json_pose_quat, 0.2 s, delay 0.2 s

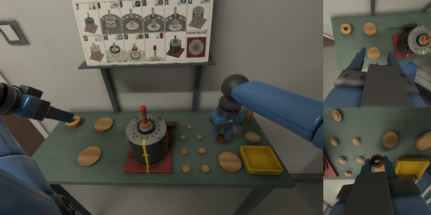R 475 -82 846, 0 0 -100, 9 -100 0, 38. L 454 445 1026, 53 -22 -82, -39 -92 0, 66. Base. Camera 106 140 1314, 77 -1 -64, -5 -100 -5
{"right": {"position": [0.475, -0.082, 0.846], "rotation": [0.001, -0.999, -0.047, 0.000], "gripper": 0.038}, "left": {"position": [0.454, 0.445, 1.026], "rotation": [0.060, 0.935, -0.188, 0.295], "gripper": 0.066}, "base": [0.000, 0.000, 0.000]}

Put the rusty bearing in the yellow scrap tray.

{"right": {"position": [0.468, -0.094, 0.845], "rotation": [0.001, -0.999, -0.034, 0.000], "gripper": 0.000}}
